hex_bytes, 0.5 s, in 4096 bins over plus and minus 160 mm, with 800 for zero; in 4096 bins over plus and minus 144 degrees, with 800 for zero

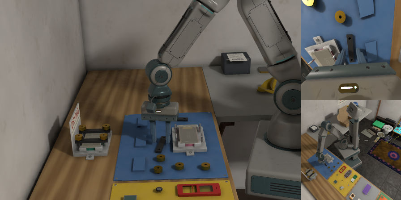R 4 654 1265, 0 100 0, -98 0 21, 34. Camera 1484, -2 38 92, 100 5 0

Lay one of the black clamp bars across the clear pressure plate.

80180087B800800800B18
